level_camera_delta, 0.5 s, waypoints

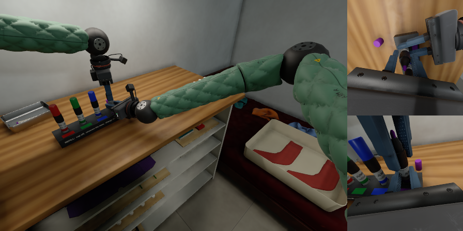R -271 380 594, -84 18 52, 52 0 85, 20. L -267 335 594, -1 100 0, 41 0 -91, 34. Base. Camera 438, 0 59 80, 100 0 0

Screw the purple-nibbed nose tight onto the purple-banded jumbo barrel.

R500501500500500500480 L500500500500532500466
